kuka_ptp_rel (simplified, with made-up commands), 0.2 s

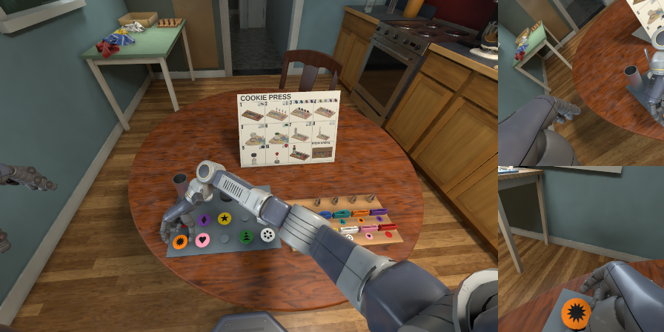R joints -19 54 -46 39 84 -78 -42, 386 192 782, -53 2 -85, -1 100 3, 36, tips 15 12 124, 15 82 125, 6 44 74, -10 40 66, -22 39 59. L joints 96 77 -40 122 91 -104 19, 322 370 1081, 0 0 -100, -100 0 0, 96, tips 15 12 123, 21 -106 124, 4 -106 125, -13 -107 122, -28 -104 102. Torso joints 530. Base. Camera 113 -4 1391, 68 -6 -73, -8 -100 0

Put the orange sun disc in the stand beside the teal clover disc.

R: PTP_REL {A1 -0.59, A2 -0.06, A3 0.27, A4 -1.73, A5 0.14, A6 0.49, A7 -1.42}
